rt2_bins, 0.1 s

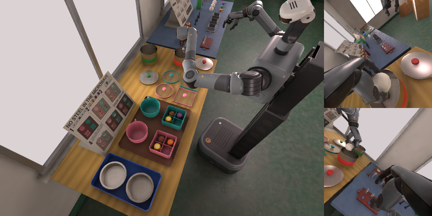R 468 -420 236, 23 8 -97, 91 34 25, 26, tips 17 17 123, 26 76 125, 6 43 74, -13 41 66. L 625 -79 166, 1 0 -100, -33 95 0, 31, tips 16 -14 124, 26 -78 125, 6 -45 63, -14 -42 56. Base. Camera 59 906 1026, 35 -43 -83, -78 -62 -1

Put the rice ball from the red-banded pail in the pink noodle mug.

0 128 128 128 128 128 128 186 128 128 128 128 128 128 128 128 128 128 128 128 125 146 131 127 128 135 213 128 128 128 128 128 128 128 128 128 128 128 128 128 128 128
